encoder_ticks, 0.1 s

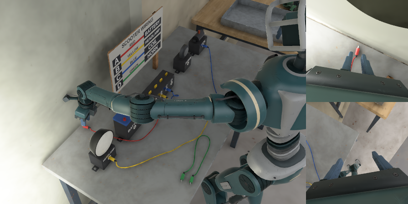R joints 132 88 -118 123 -91 94 -125, 370 -400 221, 20 -8 -98, -36 -93 0, 88. L joints 92 64 -117 49 -78 62 -155, 499 637 57, 15 13 -98, 65 -76 -1, 25. Torso joints 425. Base. Camera -422 815 1133, 59 -34 -73, -50 -87 0
3550,3048,711,3445,1011,3121,624,88,3097,2777,718,2602,1165,2752,280,25,425,0,0,2048

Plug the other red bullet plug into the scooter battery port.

3550,3048,711,3445,1011,3121,624,88,3060,2762,724,2580,1180,2724,271,25,425,0,0,2048
